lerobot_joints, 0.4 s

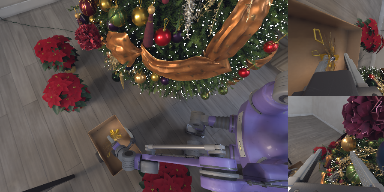R joints 14 -23 35 25 15 148, 392 -242 1286, 89 -13 -43, -8 -99 13, 80. L joints 7 69 135 34 47 38, 670 175 447, 58 -32 -74, 65 -36 67, 44. Torso joints 138. Camera 504 213 1356, 4 -38 -93, -97 -22 5
{"right_j1.pos": 14.0, "right_j2.pos": -23.4, "right_j3.pos": 34.6, "right_j4.pos": 24.8, "right_j5.pos": 15.1, "right_j6.pos": 147.9, "right_grip.pos": 100, "left_j1.pos": 6.8, "left_j2.pos": 68.7, "left_j3.pos": 135.1, "left_j4.pos": 33.7, "left_j5.pos": 47.2, "left_j6.pos": 38.2, "left_grip.pos": 55, "t1.pos": 138.4}

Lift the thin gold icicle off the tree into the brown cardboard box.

{"right_j1.pos": 14.0, "right_j2.pos": -23.4, "right_j3.pos": 34.6, "right_j4.pos": 24.7, "right_j5.pos": 15.1, "right_j6.pos": 147.9, "right_grip.pos": 100, "left_j1.pos": 7.3, "left_j2.pos": 67.9, "left_j3.pos": 136.7, "left_j4.pos": 34.1, "left_j5.pos": 47.4, "left_j6.pos": 37.6, "left_grip.pos": 55, "t1.pos": 138.4}
